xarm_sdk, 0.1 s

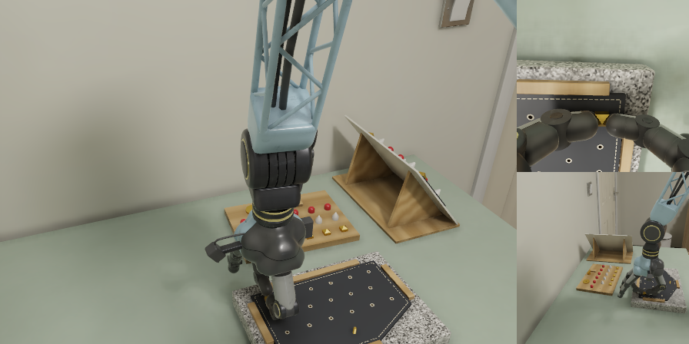R 678 -75 43, 6 -2 -100, 97 -24 6, 7, tips 0 -17 157, 30 95 176, 0 13 160, -30 95 176. Camera 204 274 640, 71 -49 -52, -57 -82 0
arm.set_servo_cartesian([678.3, -75.1, 42.9, 176.6, 0.3, 76.2])
arm.set_gripper_position(37)
arm.move_thumb(0.0, -16.9, 157.4)
arm.move_index(30.3, 95.2, 176.3)
arm.move_middle(0.0, 13.1, 159.7)
arm.move_ring(-30.3, 95.2, 176.3)

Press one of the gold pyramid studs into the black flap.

arm.set_servo_cartesian([678.9, -74.3, 39.8, 176.5, 0.2, 76.3])
arm.set_gripper_position(0)
arm.move_thumb(0.0, -16.9, 158.3)
arm.move_index(30.3, 95.1, 176.4)
arm.move_middle(0.0, 12.1, 159.7)
arm.move_ring(-30.3, 95.1, 176.4)
